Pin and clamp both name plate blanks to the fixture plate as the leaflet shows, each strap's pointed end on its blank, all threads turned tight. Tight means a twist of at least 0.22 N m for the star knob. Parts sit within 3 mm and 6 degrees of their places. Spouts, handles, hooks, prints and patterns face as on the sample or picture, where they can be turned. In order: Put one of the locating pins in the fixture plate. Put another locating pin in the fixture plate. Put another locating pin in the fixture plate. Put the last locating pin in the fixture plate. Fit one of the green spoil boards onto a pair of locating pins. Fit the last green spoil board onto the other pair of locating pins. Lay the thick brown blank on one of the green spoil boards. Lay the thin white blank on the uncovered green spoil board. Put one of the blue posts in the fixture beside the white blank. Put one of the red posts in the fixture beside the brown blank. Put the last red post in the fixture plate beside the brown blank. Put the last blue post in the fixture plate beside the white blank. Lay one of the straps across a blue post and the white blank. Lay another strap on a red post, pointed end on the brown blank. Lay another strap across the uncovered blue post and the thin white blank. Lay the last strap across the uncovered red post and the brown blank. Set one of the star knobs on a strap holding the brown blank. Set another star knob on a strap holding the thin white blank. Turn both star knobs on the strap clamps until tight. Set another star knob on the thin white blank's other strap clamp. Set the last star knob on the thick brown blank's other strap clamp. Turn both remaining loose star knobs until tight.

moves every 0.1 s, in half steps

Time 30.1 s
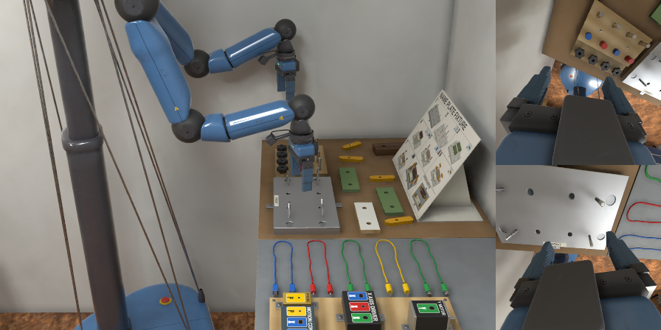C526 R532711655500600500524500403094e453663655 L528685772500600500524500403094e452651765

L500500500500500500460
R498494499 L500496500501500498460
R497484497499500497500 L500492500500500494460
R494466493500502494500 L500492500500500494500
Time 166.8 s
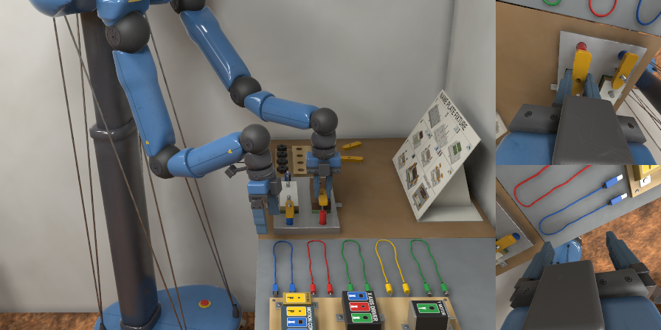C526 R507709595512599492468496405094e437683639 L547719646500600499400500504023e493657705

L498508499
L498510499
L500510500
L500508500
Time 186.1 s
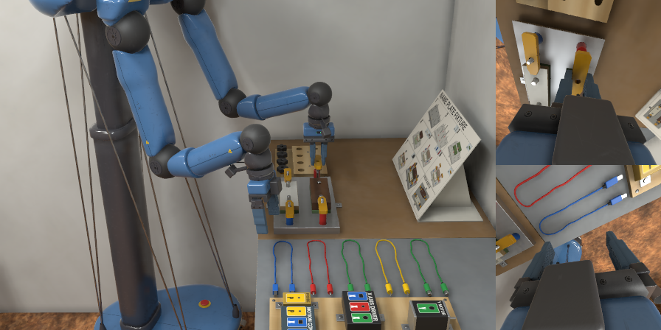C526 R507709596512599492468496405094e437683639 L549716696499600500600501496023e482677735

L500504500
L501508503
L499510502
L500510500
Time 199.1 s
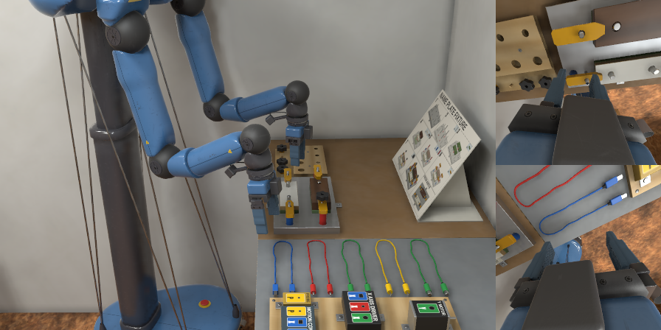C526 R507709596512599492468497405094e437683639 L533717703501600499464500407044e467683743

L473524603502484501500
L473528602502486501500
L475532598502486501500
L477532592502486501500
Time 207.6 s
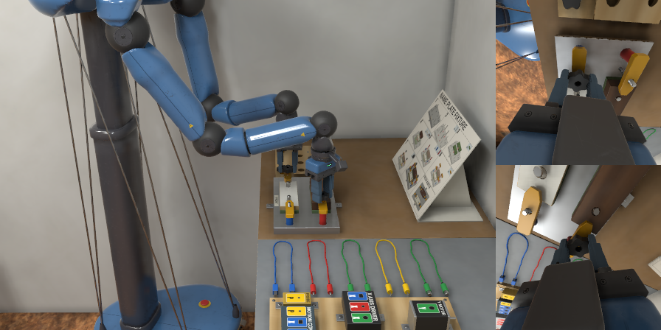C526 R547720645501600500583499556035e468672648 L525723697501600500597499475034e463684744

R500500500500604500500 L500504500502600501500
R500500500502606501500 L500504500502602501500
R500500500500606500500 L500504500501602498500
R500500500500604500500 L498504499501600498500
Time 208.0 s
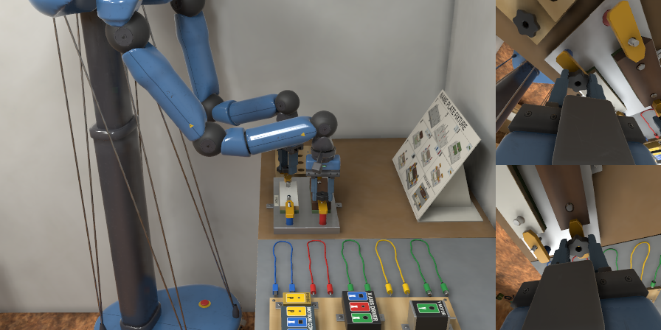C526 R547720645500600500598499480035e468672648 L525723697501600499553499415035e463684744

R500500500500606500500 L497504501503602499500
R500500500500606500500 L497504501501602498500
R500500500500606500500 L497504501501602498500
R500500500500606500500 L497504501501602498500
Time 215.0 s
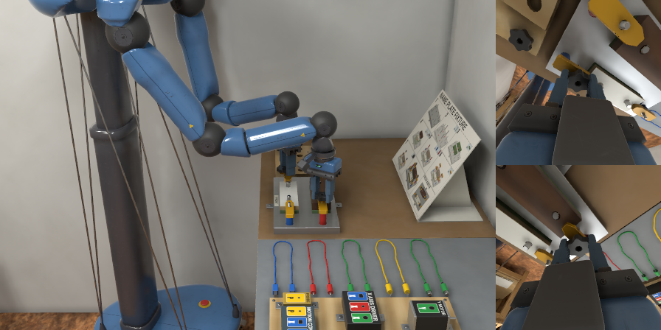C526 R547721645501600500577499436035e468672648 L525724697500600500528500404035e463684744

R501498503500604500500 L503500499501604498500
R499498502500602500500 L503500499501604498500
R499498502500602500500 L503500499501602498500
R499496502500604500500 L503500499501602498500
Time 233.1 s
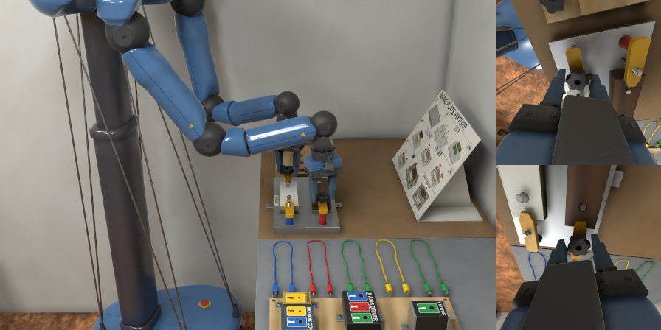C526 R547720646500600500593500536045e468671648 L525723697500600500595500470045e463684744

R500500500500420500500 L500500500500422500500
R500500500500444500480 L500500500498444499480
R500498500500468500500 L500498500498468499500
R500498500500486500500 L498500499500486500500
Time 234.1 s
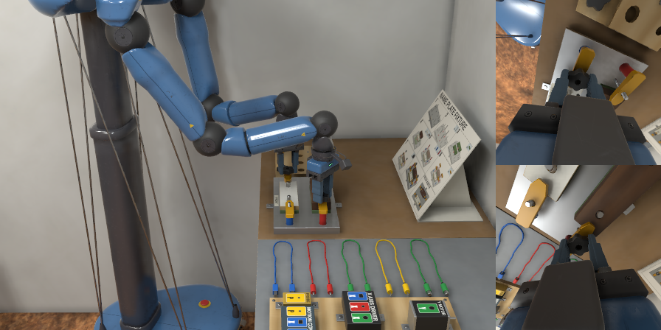C526 R547720645500600500567500575035e468671648 L525724697500600500599500516034e463684744

R501500503501540498500 L502498501500544500500
R501500503501582498500 L502498501500588500500
R501500503501598498500 L502498501500602500500
R501500503501598498500 L502498501501604498500
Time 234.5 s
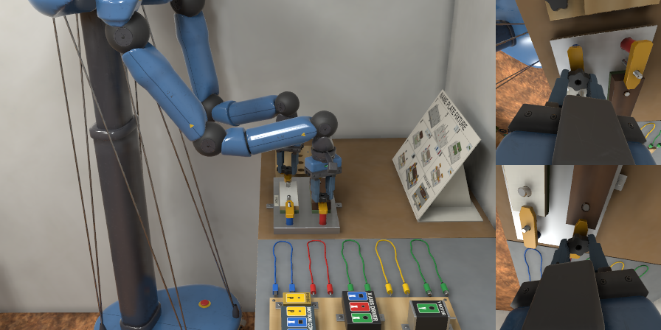C526 R547720645500600500596500526035e468671648 L525724697500600500590500457034e463684744

R502500501501598498500 L502498501501606498500
R502500501501598498500 L502498501501604498500
R500500500501600498500 L504498502501604498500
R499500502500598500500 L504498502501606498500
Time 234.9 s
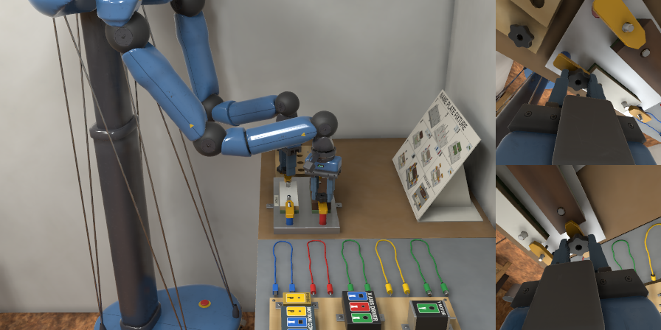C526 R547720645500600500589500454035e468671648 L525724697500600500533500406034e463684744

R499500502500598500500 L504498502501606498500
R499500502500598500500 L504498500501604498500
R499500502500598500500 L504498500501604498500
R499500502498598499500 L504498500499604497500
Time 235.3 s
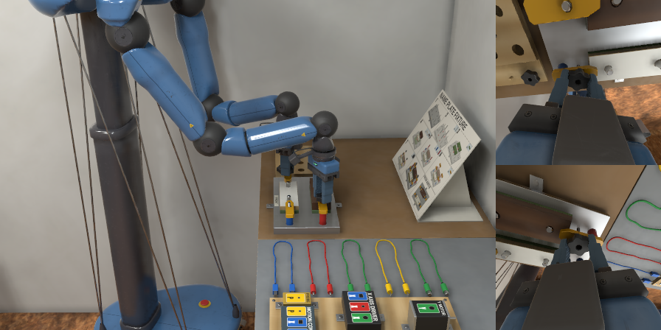C526 R547721645500600500535500406035e468671648 L525724697500600500456500410034e463684744

R499498502498598499500 L503498499499604497500
R499498502500598500500 L503498499499604497500
R499498502500598500500 L503498499499606497500
R499498502498598499500 L503498499499606497500
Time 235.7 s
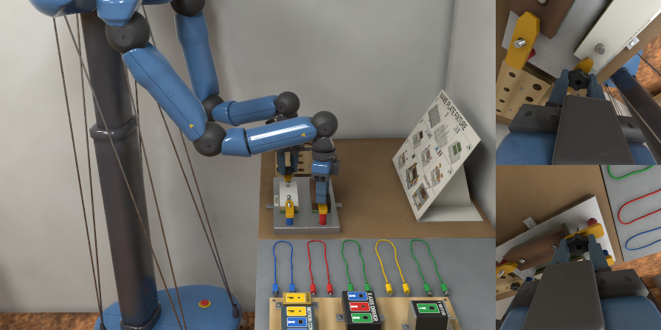C526 R547721645500600500462500408035e468671648 L525724697500600500405500467034e463684744

R499498502500598500500 L503498499499604497500
R499498502500596500500 L503498499499602497500
R499498502499584502500 L503498499499588497500
R499498502499570502500 L501498498499574497500
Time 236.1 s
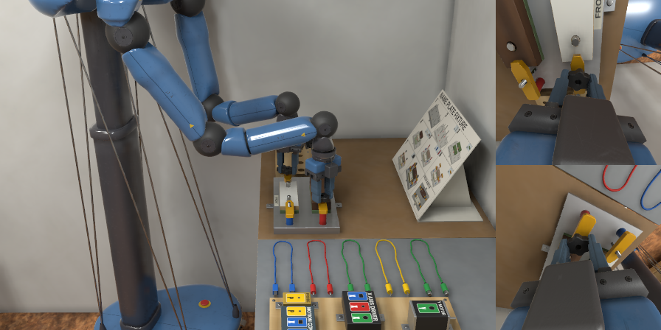C526 R547721645500600500413500451035e468671648 L525724697500600500407500535034e463684744

R499498502499566502500 L501498498498568499500
R499498502499566502500 L501498498498566499500
R499498502499564502500 L501498498498564499500
R499498502499564502500 L501498498498564499500
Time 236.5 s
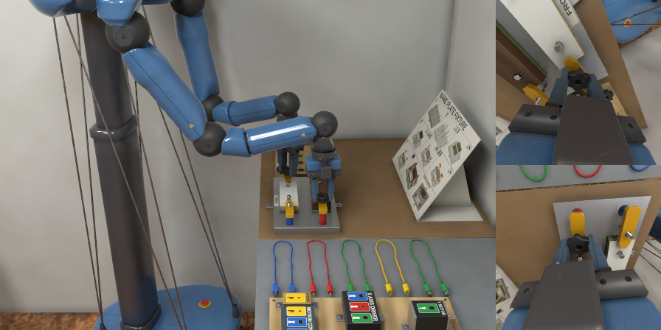C526 R547721645500600500400500498035e468671648 L525724697500600501434500575034e463684743

R501498503499564502500 L501498498498566499500
R501498503500562500500 L501498498498564499500
R501498503502548501500 L501498498498548499500
R501498503502532501500 L501498498498532499500
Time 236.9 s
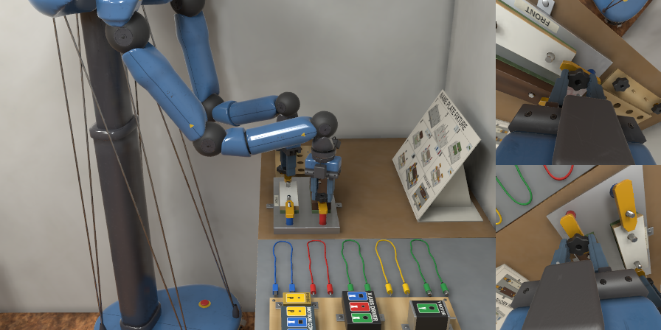C526 R547721645500600500406500535035e468671648 L525724697500600501468499595034e463684743

R501498503500526500500 L501496498498526499500
R500500500500494500500 L500500500500494500500
hold
hold
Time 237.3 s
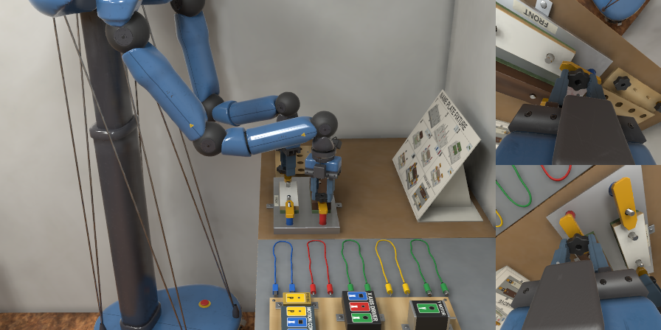C526 R547721645500600500407500536035e468671648 L525724697500600501469499595035e463684743

hold
hold
R500500500500510500500
R500500500500522500500 L500500500500498500500
R500500500500528500500 L500500500500508500500
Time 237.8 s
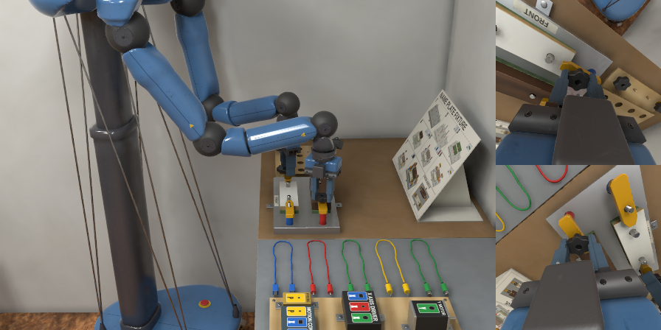C526 R547721645500600500410500544035e468671648 L525724697500600501469499595035e463684743

R500500500500528500500 L500500500500518500500
R500500500500520500500 L500500500500518500500
hold
hold
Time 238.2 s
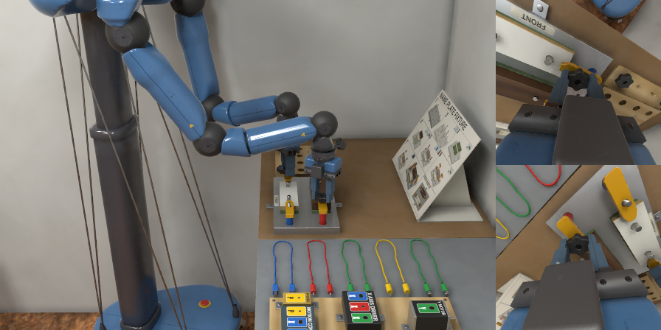C526 R547721645500600500414500552035e468671648 L525724697500600501476499597035e463684743

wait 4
R499500497
hold
hold
L500500500500524500500
L500500500500546500500
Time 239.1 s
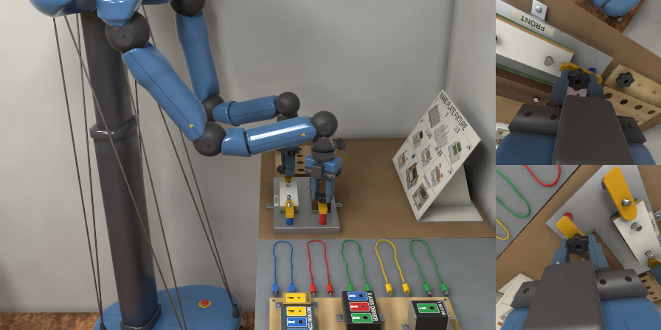C526 R547721645500600500415500552035e468671648 L525724697500600501482499598035e463684743

L500500500500554500500
L499500502500554500500
L499500502500556500500
L499500502502554501500
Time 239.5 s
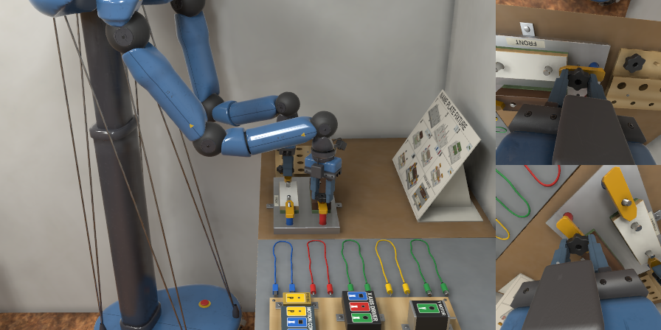C526 R547721645500600500415500553035e468672648 L525724697500600500519500598036e463684743

L499500502502536501500
hold
hold
R500500500500500500500 L500500500500500500500
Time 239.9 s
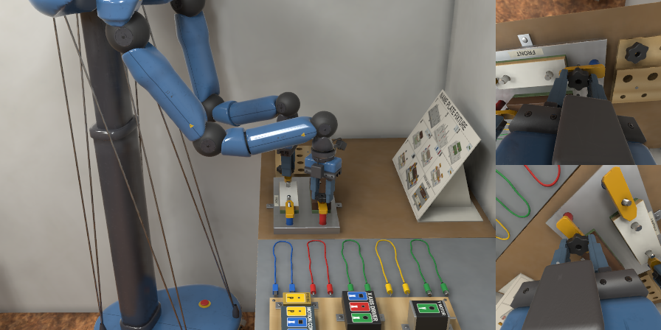C526 R547721645500600500415500553035e468671648 L526724697500600501532499595037e463684743

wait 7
R500500500500500500512 L500500500500500500510
L499500502500502500500
R500498500500502500500 L499498502500504500500
R499498497 L498498504500506500500
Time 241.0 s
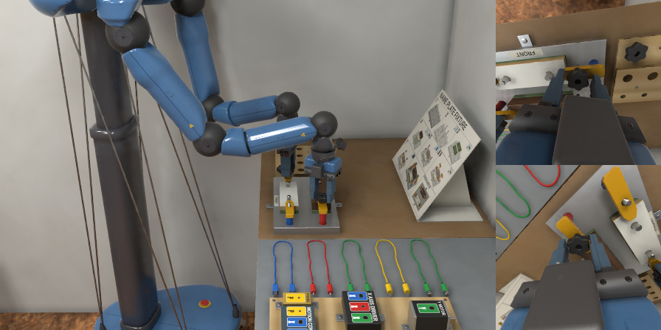C526 R547721645500600500415500553047e468671648 L525724697500600501533499594047e463684743

hold
L498500499
hold
hold
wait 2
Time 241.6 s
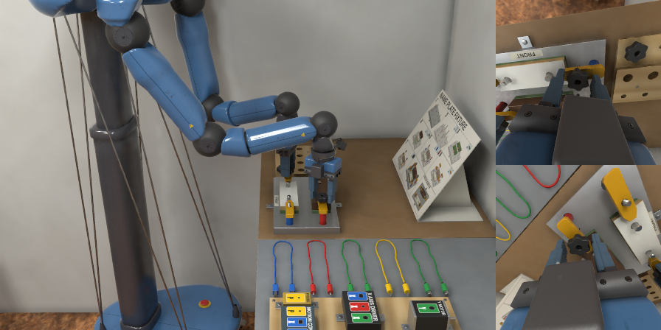C526 R547720645500600500415500553047e468672648 L525724697500600501534499594047e463684743

R499486502 L500486500
R498474499 L499470502500498500500
R490466487498498499500 L500458511496492494500
R477466471499494497500 L499454523493486491500
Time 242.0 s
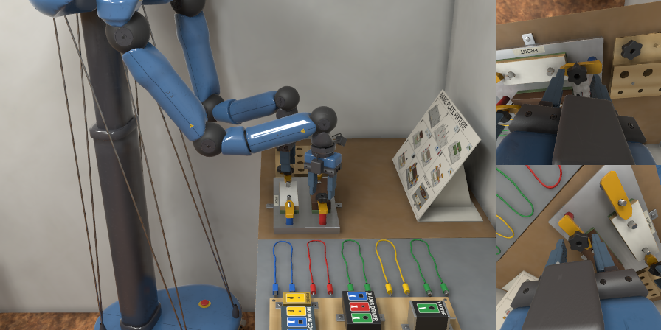C526 R546716644500600499415501553047e467672648 L525718698502600499532500595047e463684744

R458474450497490497500 L495470550494482493500
R442482431497488497500 L491494574497478497500
R433488421498486495500 L488516592501474503500
R432492418496486494500 L487530594503472508500
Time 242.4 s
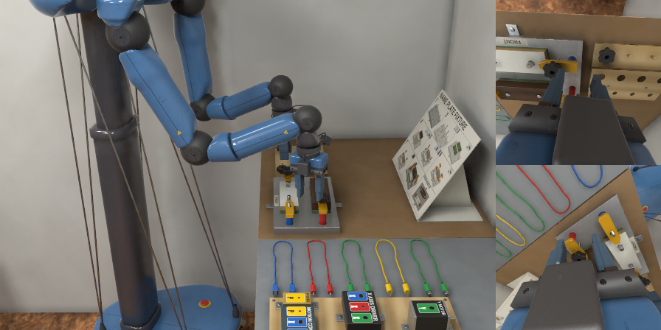C526 R535711630504600498411505545047e457677644 L524716713505600497516502599047e455685750

R432496418495486496500 L490544578505474509500
R433498416494486498500 L494554558504478506500
R433498416495486496500 L495548533503484503500
R434496419495486496500 L497534512502490501500
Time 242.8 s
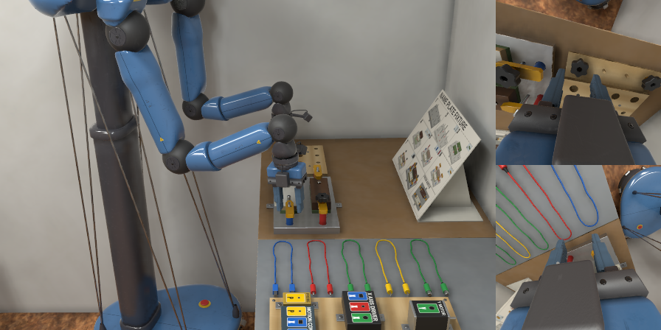C526 R520710612509600496407510535047e445681640 L522726726500600500499500600047e449686754

R437494422494486498500 L499518502
R442496431494488498500
R458498450496492498500
R475498470496496498500
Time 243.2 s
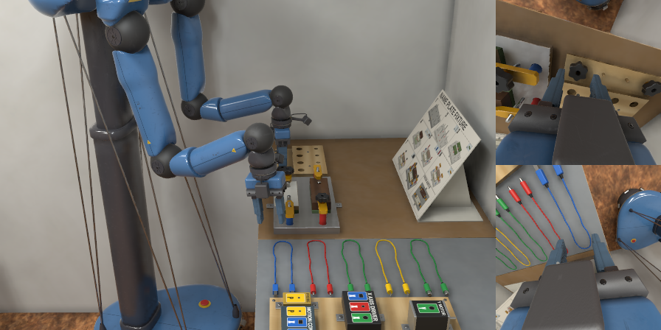C526 R508710597511599494404513526047e438683639 L522728726500600500497500600047e449686754

R491498485498498499500
hold
hold
hold
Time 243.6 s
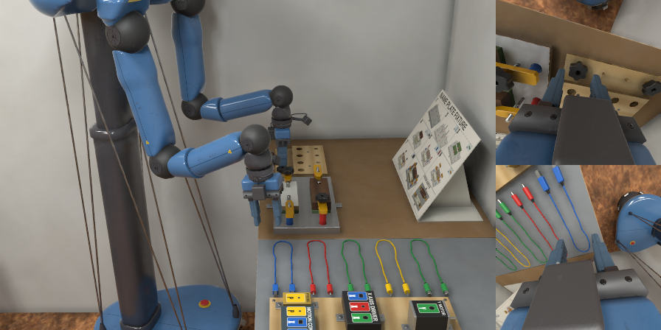C526 R507709595512599493404513525047e438683639 L522728726500600500497500600047e449686754

hold
hold
L500508500
L500518500499502502500
L500530500
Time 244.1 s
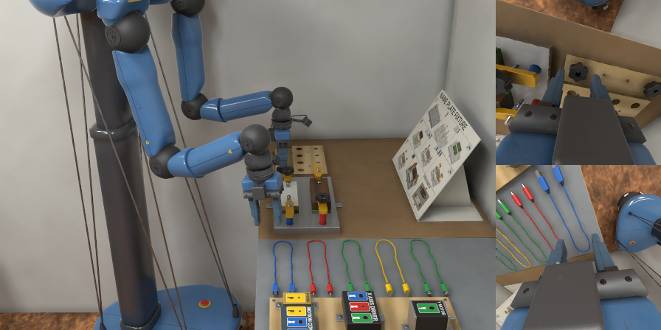C526 R507709595512599493404513525047e438683639 L522730726500600500498500600047e449686754

L500534500
L500528500
L500518500
L497510501
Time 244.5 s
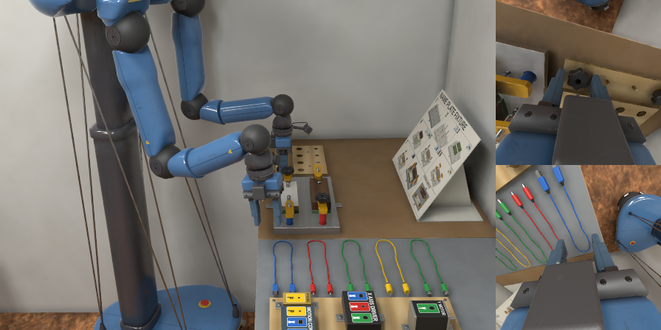C526 R507709595512599493404513525047e438683639 L522736726499600500498500600047e448686754

hold
L500498500
L500498500500500500476
L500500500
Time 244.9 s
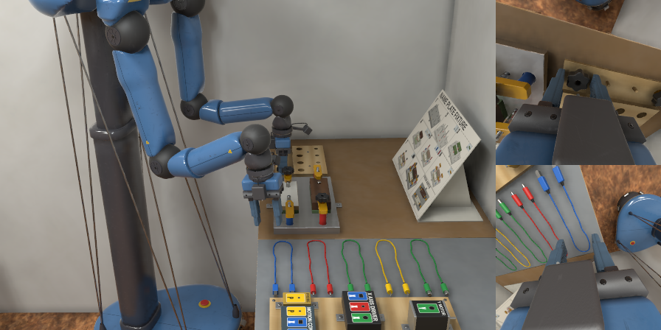C526 R507709595512599493404513525047e438683639 L522737726499600500498500600047e448686754

hold
L500500500
hold
hold
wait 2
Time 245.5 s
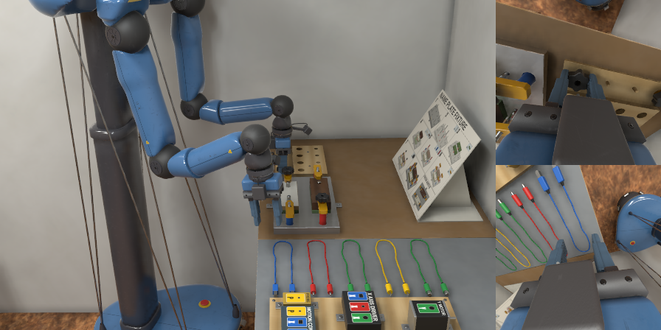C526 R507709595512599493404513525047e438683639 L522737726499600500498500600034e448686754

L500486500
L501470498
L501450483500496500500
L500436463500492500500
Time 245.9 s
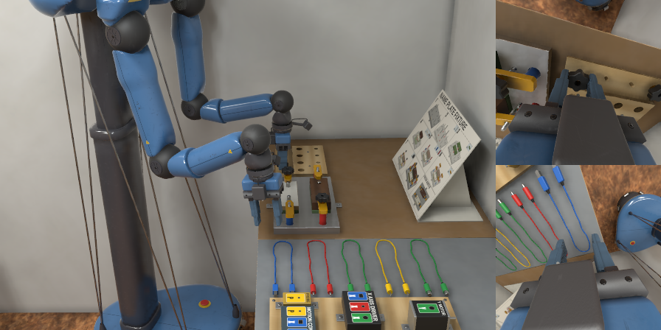C526 R507709595512599493404513525047e438683639 L522731725500600500497500600034e449686754

L502430442499490497500
L501434425497488497500
L503450408495486496500
L502468399495486496500
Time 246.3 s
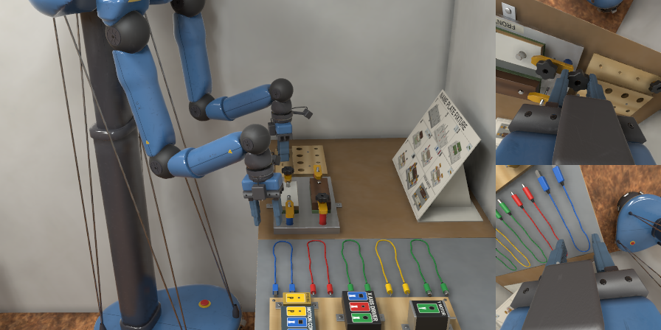C526 R507709595512599493404513525047e438683639 L523717709503600498488502599034e457685749

L501484397496488498500
L500494394498488504500
L500498394500488504500
L500498396502488505500
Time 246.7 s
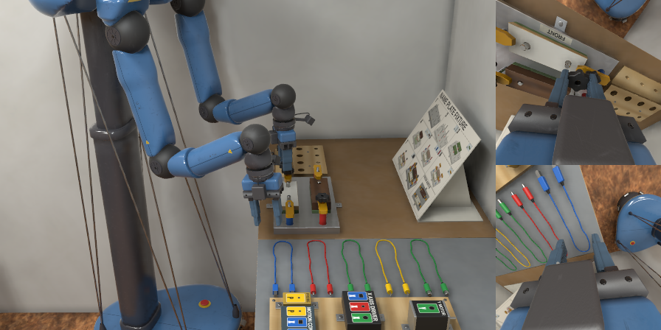C526 R507709595512599493404513525047e438683639 L523715686502600498479502598034e466682738

L500498396502486505500
L500498394501486503500
L502498395499488502500
L501500399498488499500
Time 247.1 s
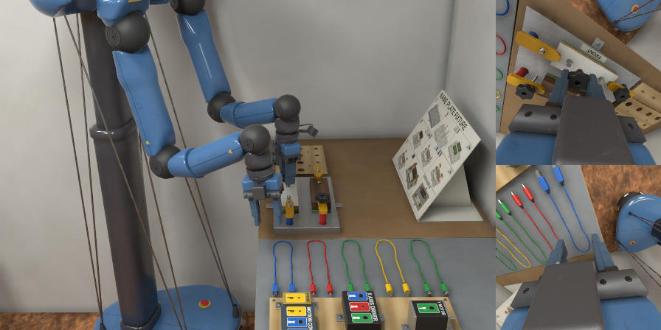C526 R507709595512599493404513525047e438683639 L523715663499600500469499595034e475676723

L500504409498488499500
L503508425498490499500
L501512455
L501516483498498499500
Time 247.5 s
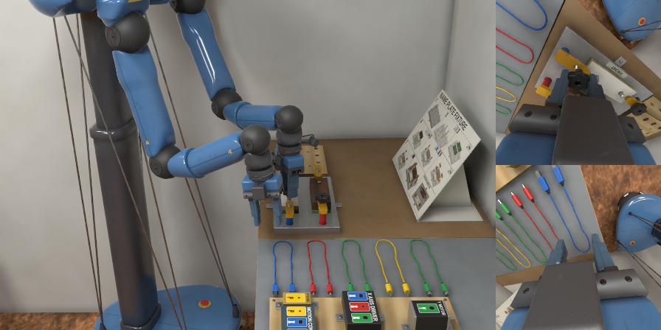C526 R507710595512599493404513525047e438683639 L523717646499600500462500593034e478670712

hold
L502502501500500500500
hold
L500500500
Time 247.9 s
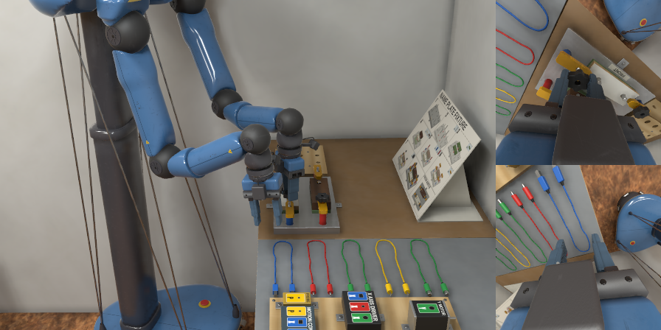C526 R507709595512599493404513525047e438683639 L523718646499600499462500592034e478669711

hold
hold
L499502502
L497506501
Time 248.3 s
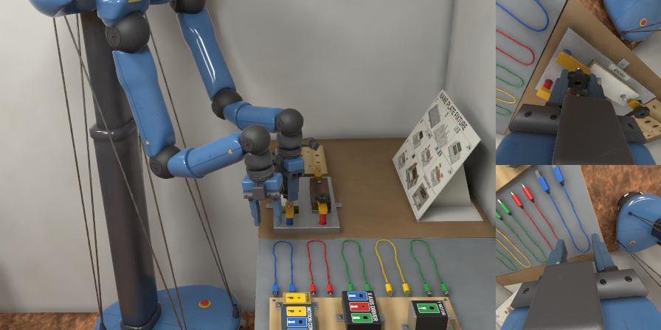C526 R507709595512599493404513525047e438683639 L523718646499600500462500592034e478669712

L497508501
L498508499
L500510500
L500510500
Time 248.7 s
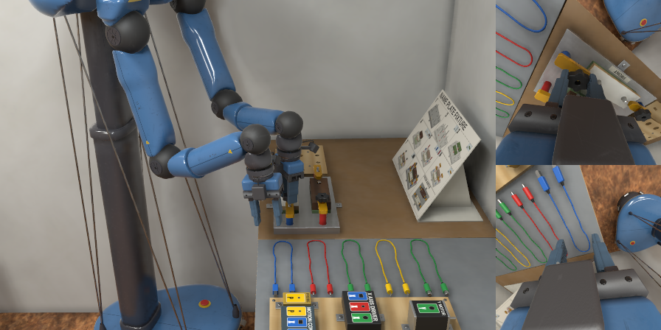C526 R507709595512599493404513525047e438683639 L523720646499600500462500592034e478670712

L500508500
L500508500
L500510500
L500510500
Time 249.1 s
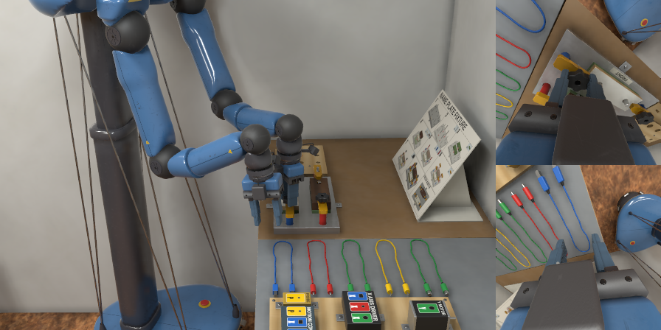C526 R507709595512599493404513525047e438683639 L523723646499600500462500592034e478670712

L500506500500500500513
L500504500
L500502500
hold
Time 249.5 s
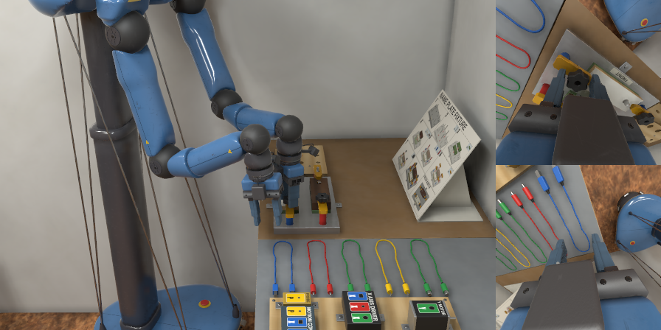C526 R507709595512599493404513525047e438683639 L523723646499600500462500592048e478670712

hold
hold
hold
hold
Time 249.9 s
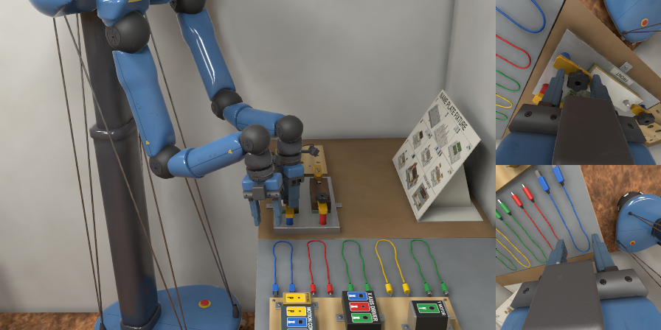C526 R507709595512599493404513525047e438683639 L523723646499600500462500592047e478670712

hold
L500486500
L499470502500496500500
L500460515500482500500
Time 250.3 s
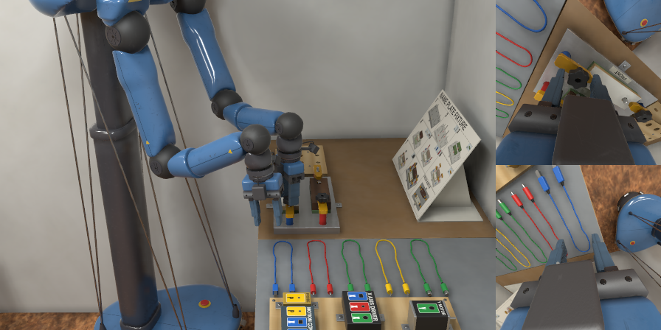C526 R507709595512599493404513525047e438683639 L523720646499600500461500592047e478670712

L500456532500464500496
L501466556500448500500
L500482578500440500500
L500494591502436501500
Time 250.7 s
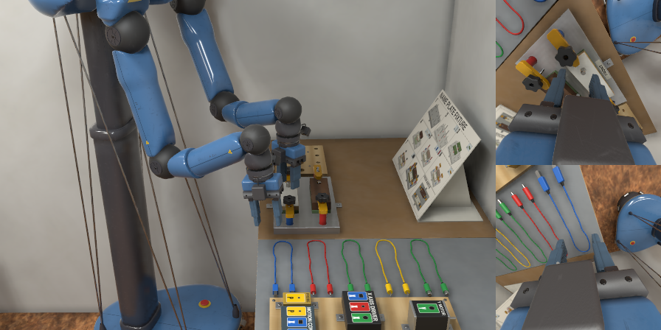C526 R507709595512599493404513525047e438683639 L523713657500600499431501572043e476674719

L501502591502434501500
L501506591498434499500
L502506590495434496500
L500504589497434497500
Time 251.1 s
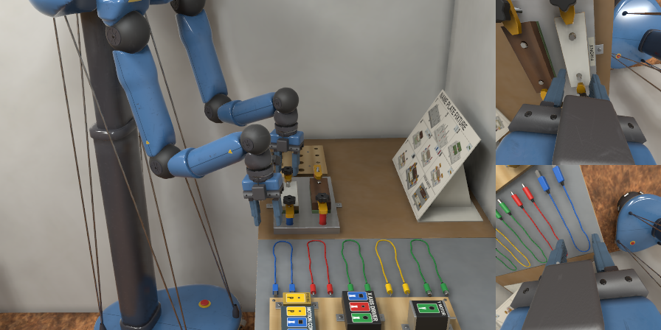C526 R507709595512599493404513525047e438683639 L523713677502600497405502530043e469681733

L500504589496434498500
L502506590496434498500
L501506591498434499500
L501506591499434502500
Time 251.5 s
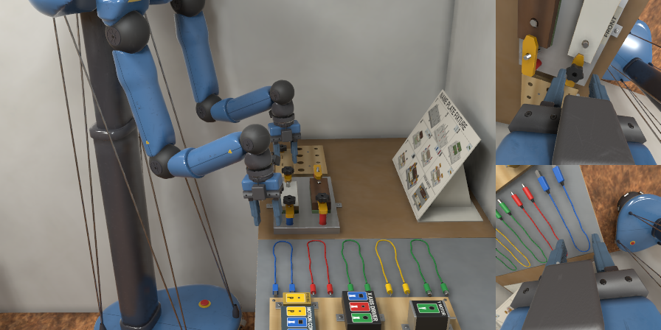C526 R507709595512599493404513525047e438683639 L524714697505600496402504480043e461684745

L501508591499434502500
L500512591501434503500
L500516591502434505500
L500516589502434505500
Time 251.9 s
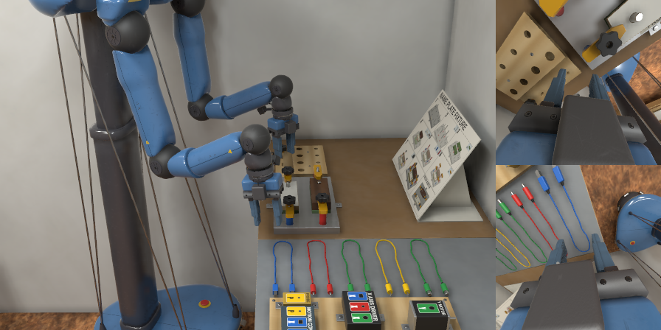C526 R507709595512599493404513525047e438683639 L524717717503600498424501435043e454685752

L500518589502434505500
L500520589502434505500
L500520589503434503500
L500520589502434501500
